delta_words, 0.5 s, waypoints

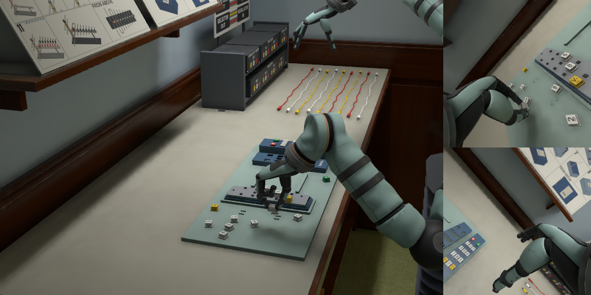R 244 335 1574, 0 100 0, -96 0 30, 81, tips 13 -10 103, 18 89 104, 3 90 105. L 93 564 1098, -3 100 1, 96 3 -27, 4, tips 13 -27 104, 13 -49 105, 6 -37 57. Base. Camera 1429, -1 37 93, 100 2 0

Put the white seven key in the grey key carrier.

R away 1 tipaway 0 L right 17 down 6 away 96 cw 4 close 4t500495498i501505498m500500500 B500500500
